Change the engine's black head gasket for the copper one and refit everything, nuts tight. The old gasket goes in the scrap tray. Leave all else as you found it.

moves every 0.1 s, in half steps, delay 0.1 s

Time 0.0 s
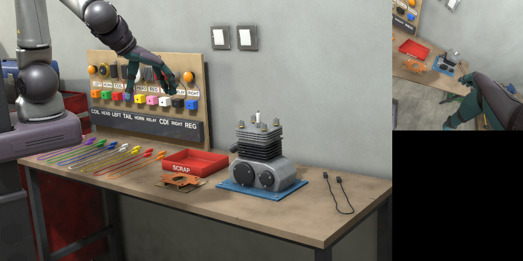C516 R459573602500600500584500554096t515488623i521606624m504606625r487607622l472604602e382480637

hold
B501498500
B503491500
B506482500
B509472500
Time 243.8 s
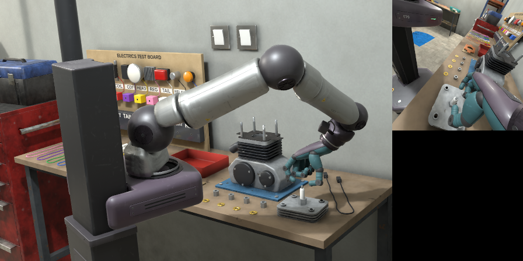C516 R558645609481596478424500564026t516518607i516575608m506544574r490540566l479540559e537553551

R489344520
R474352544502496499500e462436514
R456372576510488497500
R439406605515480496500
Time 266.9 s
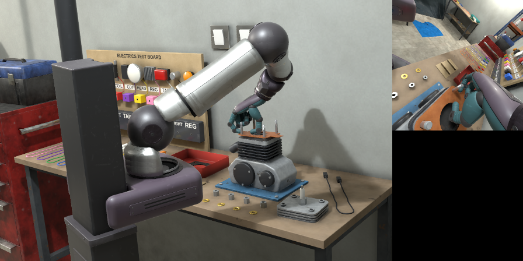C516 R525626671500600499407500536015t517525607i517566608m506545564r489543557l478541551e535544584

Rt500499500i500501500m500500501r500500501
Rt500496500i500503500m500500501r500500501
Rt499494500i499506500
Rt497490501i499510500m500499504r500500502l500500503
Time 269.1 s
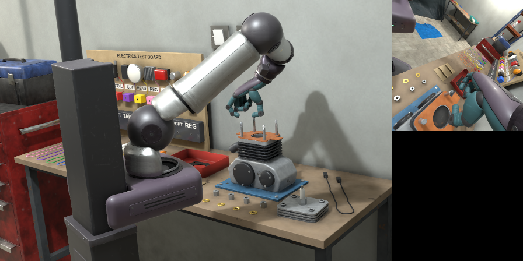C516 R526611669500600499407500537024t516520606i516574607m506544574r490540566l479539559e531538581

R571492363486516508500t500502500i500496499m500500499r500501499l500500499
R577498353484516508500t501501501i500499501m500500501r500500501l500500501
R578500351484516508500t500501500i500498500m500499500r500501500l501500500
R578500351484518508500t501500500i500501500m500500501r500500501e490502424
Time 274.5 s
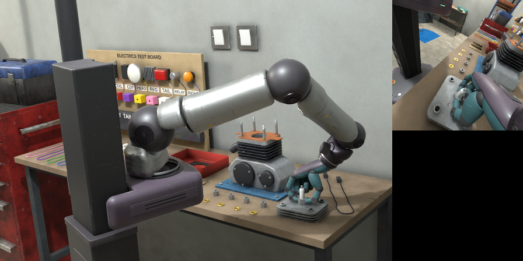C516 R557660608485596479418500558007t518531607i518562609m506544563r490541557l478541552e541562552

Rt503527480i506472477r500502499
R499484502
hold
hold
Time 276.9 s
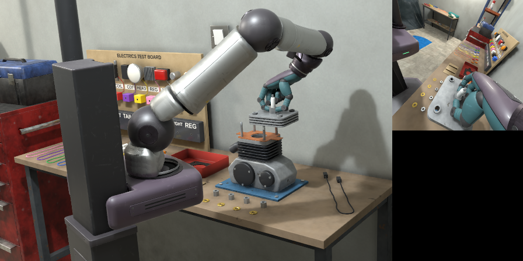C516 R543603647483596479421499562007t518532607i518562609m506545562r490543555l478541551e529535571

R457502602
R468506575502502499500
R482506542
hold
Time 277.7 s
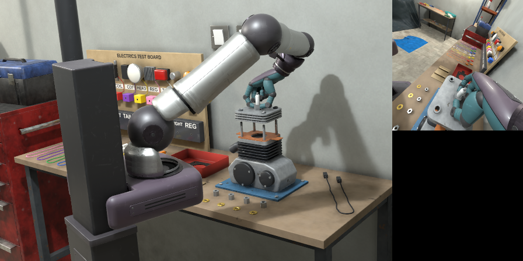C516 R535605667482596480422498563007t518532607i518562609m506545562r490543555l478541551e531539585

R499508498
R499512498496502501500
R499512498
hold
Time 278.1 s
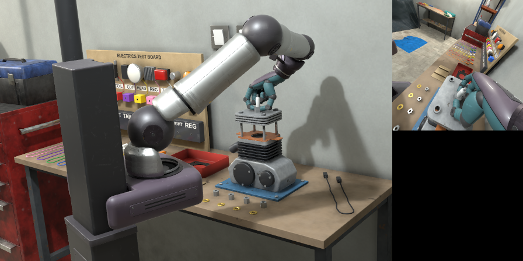C516 R535607667481596479423499564007t518532607i518562609m506545562r490543555l478541551e531539585

hold
hold
hold
R499506498
R499520498
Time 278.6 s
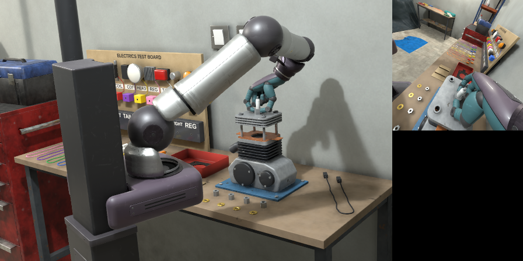C516 R535608667481596478423499564007t518532607i518562609m506545562r490543555l478541551e532540585

R499534498
R499538498
R499534498
R499528498
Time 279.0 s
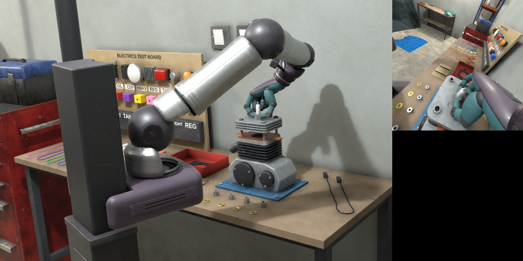C516 R535613667481596478423499564007t518532607i518562609m506545562r490543555l478541551e533542586

R499520498
R497518497t502521486i504477484
Rt500508496i501491496
Rt500499500i500501500
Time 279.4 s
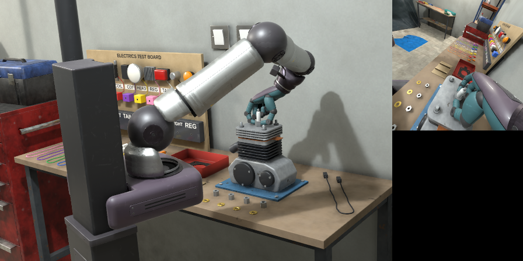C516 R535618667481596478423499564007t518532608i518562609m506545562r490543555l478541551e534544586

R499500498t500497500i499503500
Rt500494501i499506500
Rt499488498i499512498m500499505r500498504l500499502
Rt499491498i499509498m500498507l500498505
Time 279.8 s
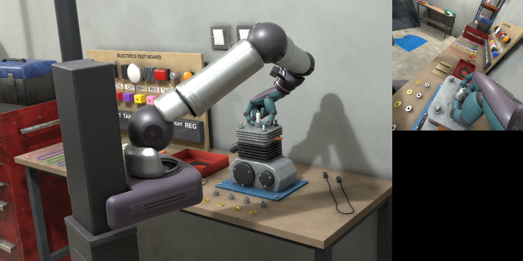C516 R535619667481596478423499564012t518528608i518565609m506545562r490543555l478541551e534544586

Rt499496499i499504499m500499509r500498507l500499504
Rm500500506r500500504
Rt500501500i500499500m500500504r500500502l501500502
Rm500500503r500500502
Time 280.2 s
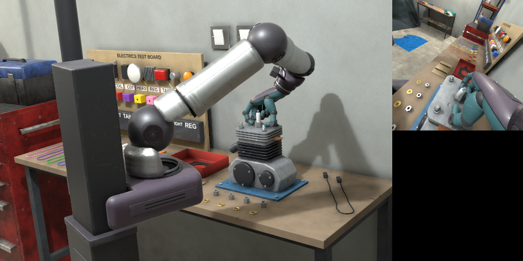C516 R535619667481596478423499564023t516520607i516573608m506543571r490541562l478540556e534544586

Rl500500502
Rr500500502l500500502
Rr500500502
hold
R499488498r500499501l500499501
R499468498
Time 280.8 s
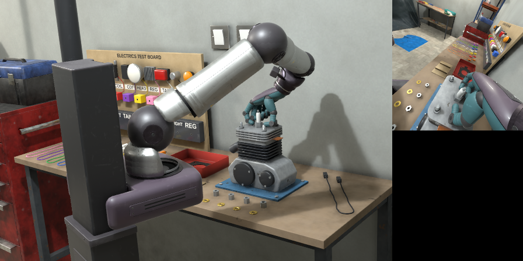C516 R535619667481596478423499564022t517521606i517573608m506543574r490541565l478540559e534544586

R499448498
R497432497l501500500
R497428495503506497500t500502500i500498500
R492434494508518492500t500505499i500495498m500500498r500500499l501500499e475456459
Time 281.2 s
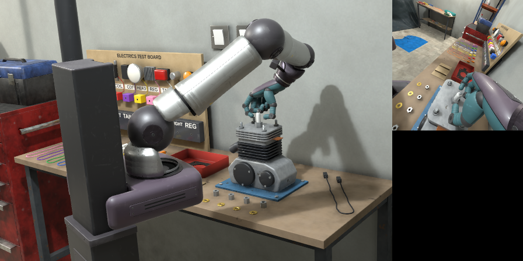C516 R535611667481596478423499564022t517521606i517573608m506543574r490540566l479539559e533542586

R470446479513530486500t500502500i500498500m500500499r499500500l500501500
R429464457516536483500t500499500i500501500m500500501r500500501l500500501
R389478432518538481500m500500501r500500501l500500501
R361490419516536481500
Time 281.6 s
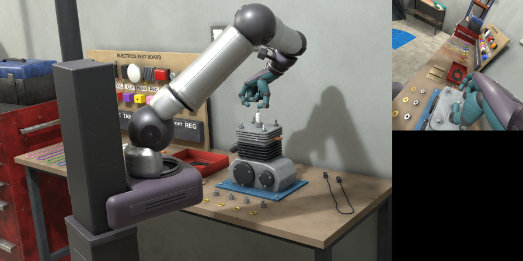C516 R529603664485598487433500575019t517523606i517571607m506543574r490540566l479539560e527532576

R358500416512532482500
R365512422510530485500
R378524429509528485500e346430442
R387554435507526488500e377452458
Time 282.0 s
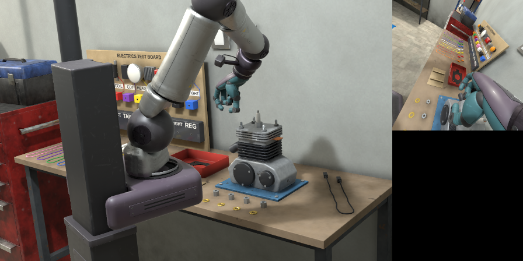C516 R508603652494600497448499585021t517522606i517572607m506543574r490540566l479539560e504515559

R397588440504520491500e427476474
R423622452502514493500e508504498
R452640467
R477652483
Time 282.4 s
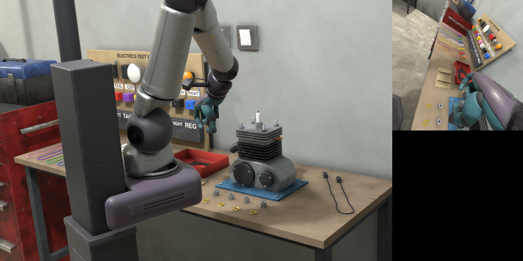C516 R493617644500600500458500591021t517522606i517572607m506543574r490540566l479539560e489509554

R490660492
R493666498
R495666497
R495646495
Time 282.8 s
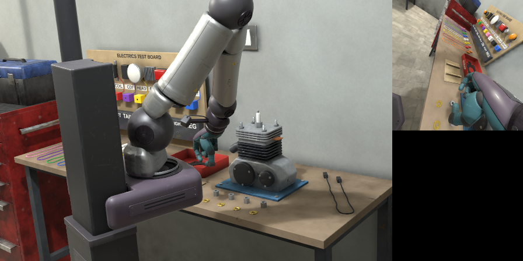C516 R491642643499600500458499591021t517522606i517572607m506543574r490540566l479539560e513520562

R497616495
R497574497
R497538497
hold
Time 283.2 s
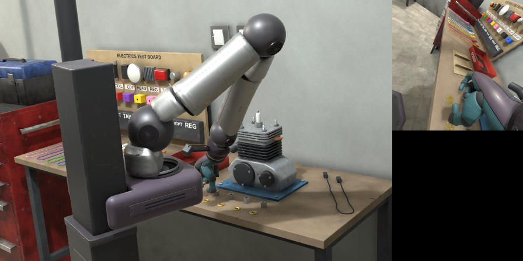C516 R491660642500600500458500591021t517522606i517572607m506543574r490540566l479539560e531538572

hold
hold
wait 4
R500518500
R500536500
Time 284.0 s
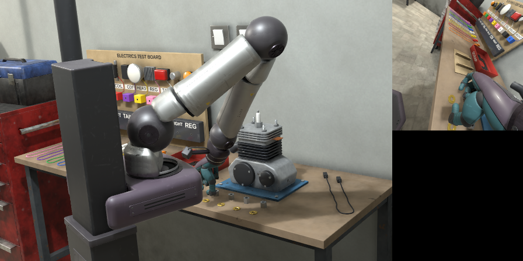C516 R491661642500600500458500591021t517522606i517572607m506543574r490540566l479539560e533540572

R500544500
R499538498t501505500i501495500
R499522498
Ri500495500
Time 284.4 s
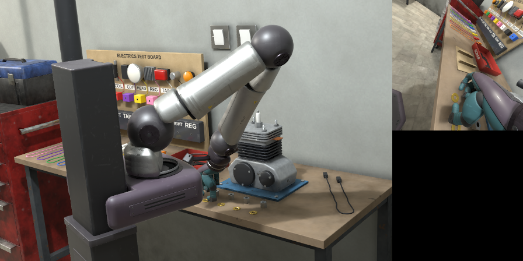C516 R491667643500600500458500591019t517523606i517571607m506543574r490540566l479539560e536546574

Ri500495500
R498500499t500501500i500495500
Rt500502500i501495500
Rt500503500i501495500
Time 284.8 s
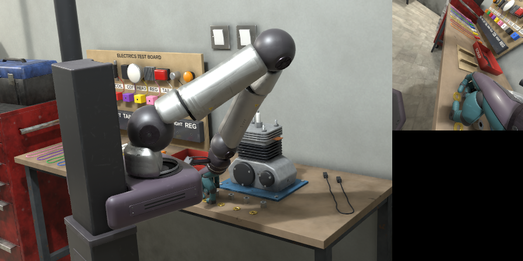C516 R491668642500600500458500591011t518527606i518564608m506543574r490540566l479539560e537547575

Rt500504500i500495500
Rt500501500i499500500
Rt500502499i500498499m500500499r500500499l500500499
Rt501503498i501497498m500500497r500500497l501500497
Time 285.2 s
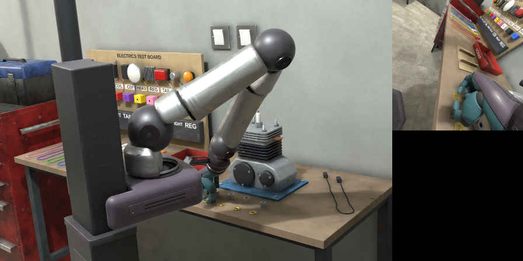C516 R491668642500600500458500591008t517529607i518561608m506543574r490540566l479539560e537547575

Rt500503498i501496498
Rt500504498i501495498m500500497r500500497l501500497
Rm500500497r500500497l500500497
Rm500500497r500500497
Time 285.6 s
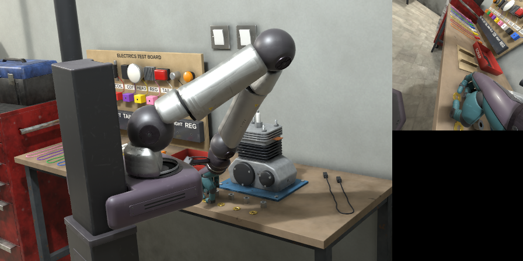C516 R491668642500600500458500591008t518530607i518562608m506543571r490540563l479539557e537547575

hold
Rt500503498m500500497r500501497l500501498
R500494500
R500484500
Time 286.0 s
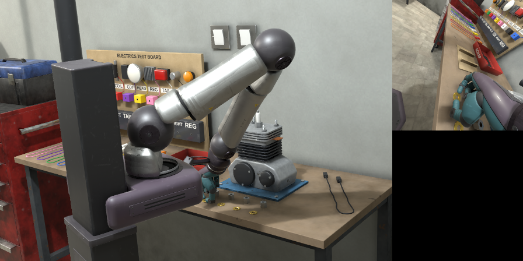C516 R491668642500600500458500591008t518530607i518562608m506543567r490540559l479540554e537547575

R500470500m500501498r500501499l500501499
R499454498
R499428498
R499394498r499501499
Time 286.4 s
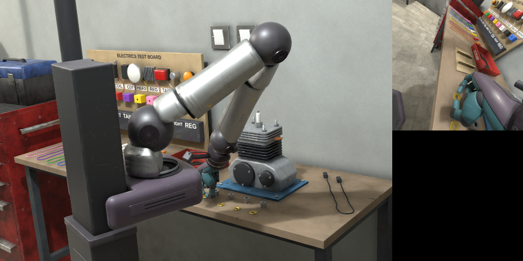C516 R491663642500600500458500591008t518530607i518562608m506544565r490541558l478541552e535543574

R499364498
R499346498e359370428
R500336500500498500500e339380425
R503334503e330396427
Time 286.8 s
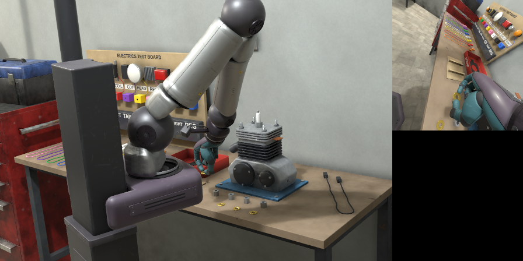C516 R491643643501600500458500591008t518530607i518562608m506544565r490542557l478541552e520525565

R519342516501494502500
R543356536499490502500
R574384561499484502500
R601420585501478502500
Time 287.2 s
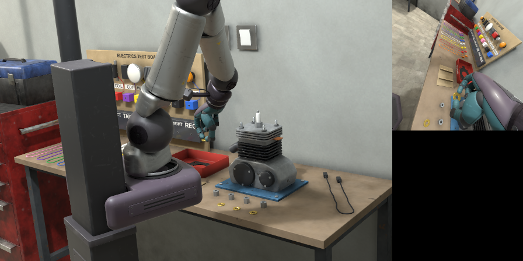C516 R495618646500600500455500589008t518530607i518562608m506544565r490542557l478541552e496511556

R617456597501474502500
R624482600500474500500
R610502589500476500500
R584516567499478498500
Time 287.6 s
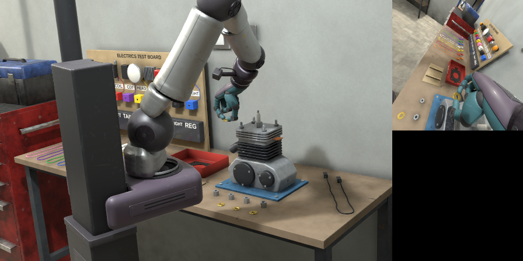C516 R513610661499600500443500582008t518530607i518562608m506544565r490542557l478541552e506516564

R551520542499484498500
R524514519499490498500
hold
hold
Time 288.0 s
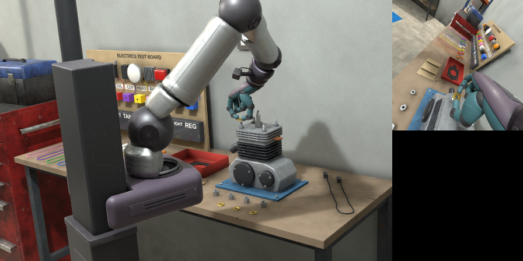C516 R522613668500600500436500577008t518530607i518562608m506544565r490542557l478541552e518524573

hold
hold
R500506500
R500512500
R499516498
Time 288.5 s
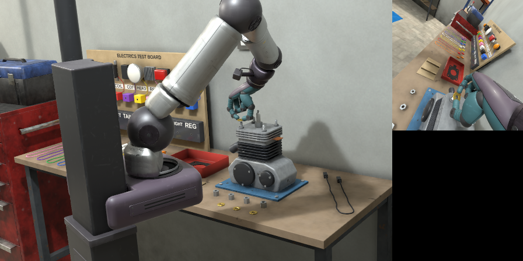C516 R522614668500600500436500577008t518530607i518562608m506544565r490542557l478541552e519524573

R499518498
R499520496
R498520499t499502499i500496498
R498514499t500501499i500498499
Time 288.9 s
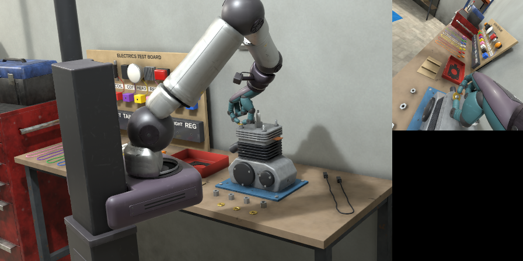C516 R522617668500600500436500577008t518530607i518562608m506544565r490542557l478541552e520525573

Rt500499500i500501500
Rt500496500i500503500
Rt500494501i500506500
Rt499493501i499509500m500499504r500499504l501498502
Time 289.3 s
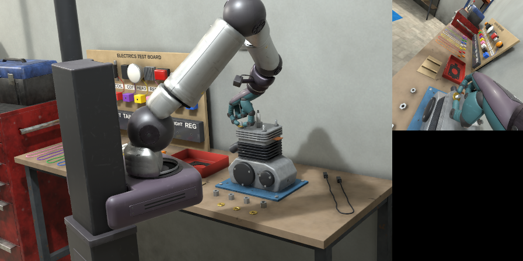C516 R522618668500600500436500577011t518528607i518564608m506544565r490542557l478541552e521526574

Rt499496499m500500506l501498503
Rt499498499i499504499m500500506l500499506
Rm500500505r500500502l500500504
Rm500500504r500500502
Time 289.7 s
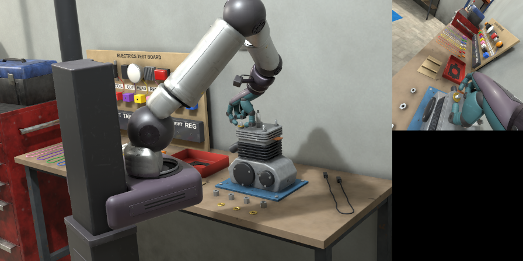C516 R522618668500600500436500577020t517522607i517572608m506544571r490541561l478539557e521526574

Rr500500502l501500502
Rr500500502
Rr500500502
Rr500500502
hold
Rr500499501
hold
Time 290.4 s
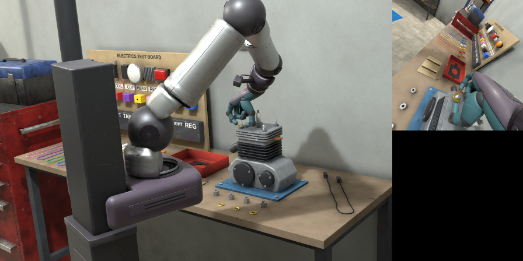C516 R522618668500600500436500577021t517522607i517572607m506544574r490540566l479539560e521526574

R499488498
R499468498
R492454484500506500500
R476454455502518499500
R453466417500528500500
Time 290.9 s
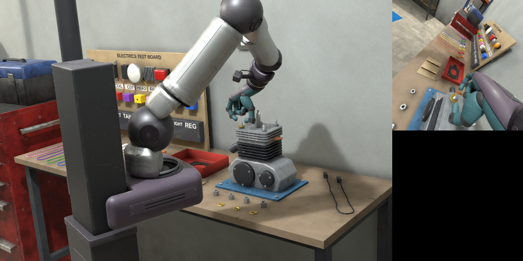C516 R521614667500600500437500578021t517522607i517572607m506544574r490540566l479539560e519524573

R436480383500530500500
R424504363500528500500
R421530358500528500500
R426568371500524500500
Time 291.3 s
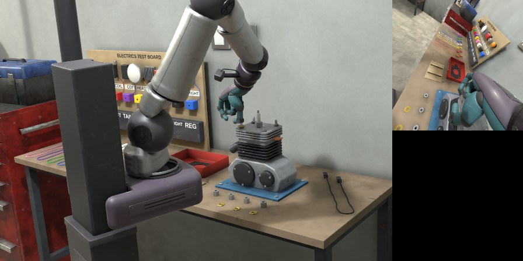C516 R512611650501600500450500587021t517522607i517572607m506544574r490540566l479539560e503514560

R442606398
R461638430
R480658462499502502500
R489668482
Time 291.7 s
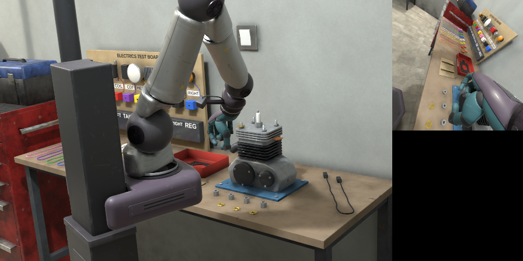C516 R503627634501600501458500591021t517522607i517572607m506544574r490540566l479539560e497514549

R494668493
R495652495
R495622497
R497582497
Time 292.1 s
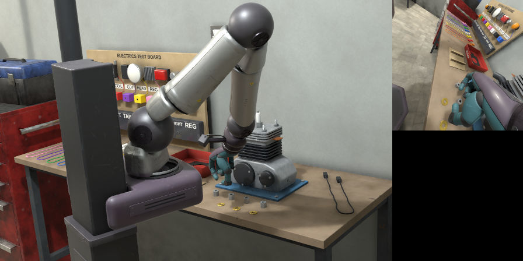C516 R502653633499600500458499591021t517522607i517572607m506544574r490540566l479539560e523531554

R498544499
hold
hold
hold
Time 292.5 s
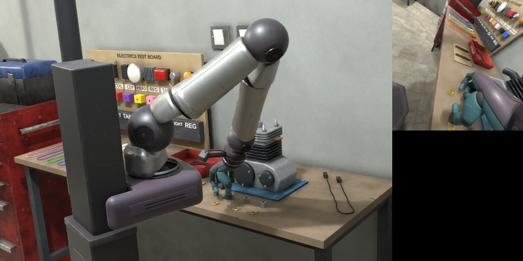C516 R502661633500600500458500591021t517522607i517572607m506544574r490540566l479539560e531540558

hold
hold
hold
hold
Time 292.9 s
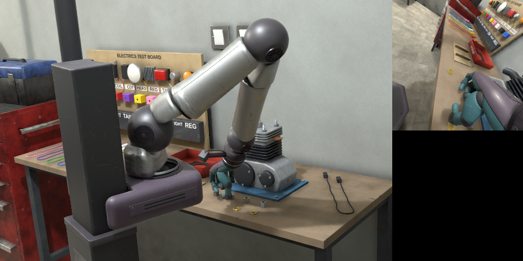C516 R502661633500600500458500591021t517522607i517572607m506544574r490540566l479539560e531540558

hold
R482498511500494500500
R464498526500488500500
R436498546500480500500
R418500559500476500500
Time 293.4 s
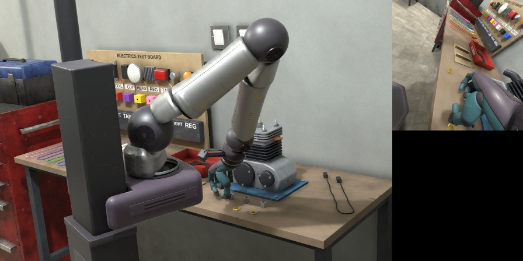C516 R500661634500600500456500590021t517522607i517572607m506544574r490540566l479539560e531540560

R418500559500476500500
R432500547502480499500
R456498528
R478498512502494499500
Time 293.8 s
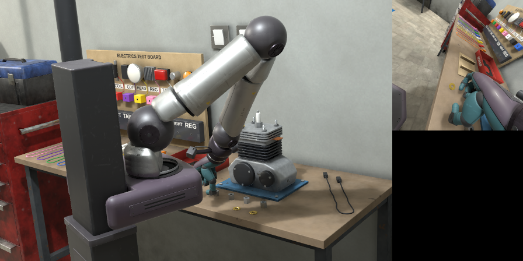C516 R488661644500600499445500584021t517522607i517572607m506544574r490540566l479539560e532540576

R493498504
hold
hold
hold
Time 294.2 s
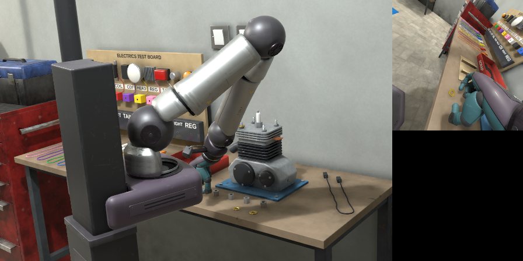C516 R486661645500600500443500582021t517522607i517572607m506544574r490540566l479539560e532540579

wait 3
R491506504500490500500
R484514508500480500500
R479526514500472500500
R479534514500472500500
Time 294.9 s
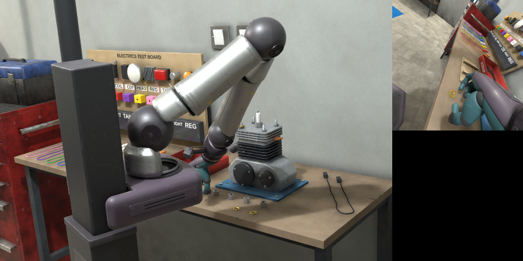C516 R484663646500600500438500579021t517522607i517572607m506544574r490540566l479539560e533541581

R484534508500478500500
R491528504t501505500i501495500
R496518499
Ri500495500
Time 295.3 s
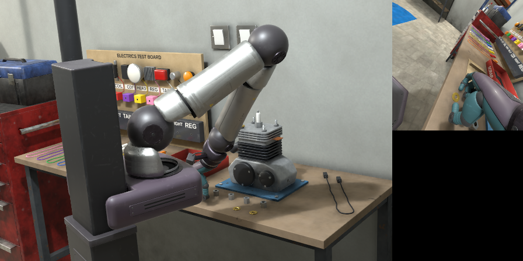C516 R482668648500600500430500571017t517524607i517569607m506544574r490540566l479539560e535546587

R498502499i500495501
Rt500501500
Rt500502500i501495500
Rt500503500i501495500
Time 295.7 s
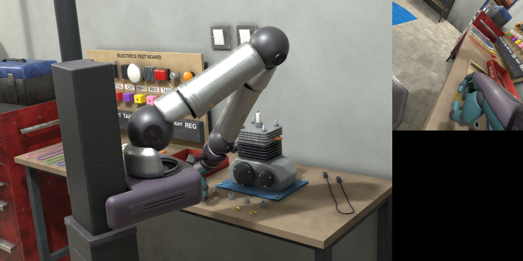C516 R482668648500600500430500571011t518528607i518564608m507544574r490540566l479539560e536547588

Rt500504500i501495500
Rt500500499i500499499
Rt500502498i500497498m500500499r500500499l500500499
Rt500503498m500500497r500500497l500500497
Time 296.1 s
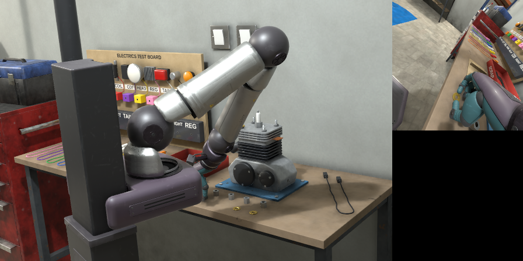C516 R482668648500600500430500571009t517528607i518561608m507544574r490540566l479539560e536547588

Rt500505498i500496498l501500497
Rt500504498m500500497r500500497
Rt500502499i501496499m500500497r500500497l501501498
Rt500501499m500500497l500500498
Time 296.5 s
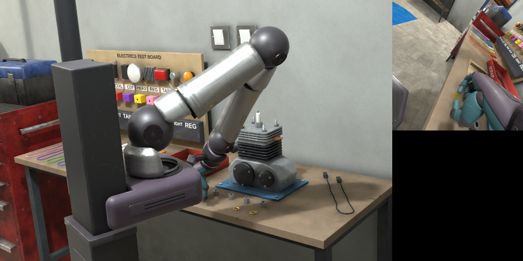C516 R482668648500600500430500571009t517530607i518562608m507544570r490540562l479539556e536547588

Rm500500497r500501498l500501498
Rm500500499
R499494498
R499484498
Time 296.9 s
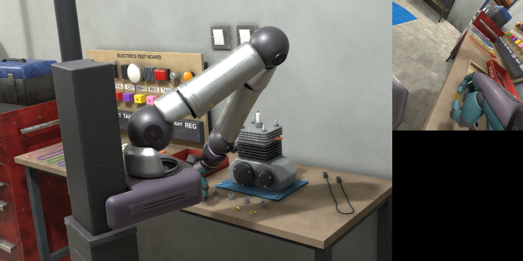C516 R482668648500600500430500571009t518529607i518562608m507544567r490541560l479540554e536547588

R499466498
R499448498
R499418498e452422467
R499384498
